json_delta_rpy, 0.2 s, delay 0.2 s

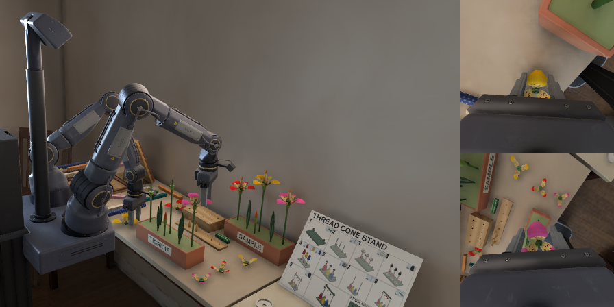R 430 -366 276, 1 0 -100, -84 -53 0, 53. L 386 49 30, 0 0 -100, -91 -41 0, 42. Base. Camera -552 -1445 925, 68 67 -30, 72 -69 8

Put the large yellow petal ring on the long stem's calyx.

{"right": {"position": {"x": 1.3, "y": -5.4, "z": 14.4}, "rotation": {"roll": 0.0, "pitch": 0.1, "yaw": 0.5}}, "left": {"position": {"x": 2.2, "y": -3.5, "z": 32.8}, "rotation": {"roll": 0.1, "pitch": 0.1, "yaw": 0.5}, "grip": 0.36}}
